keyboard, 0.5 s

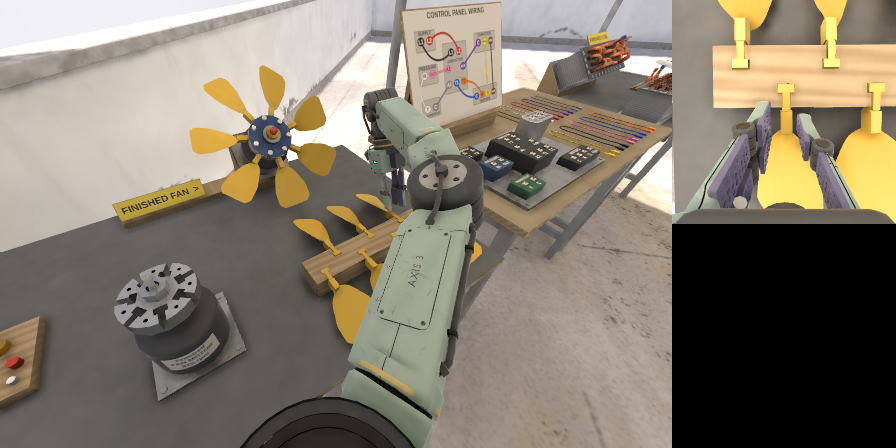R 156 464 582, 20 93 -32, -84 0 -54, 26. Base. Camera 558, 0 69 73, 100 0 0

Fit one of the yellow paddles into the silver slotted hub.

> a3 f26 w1
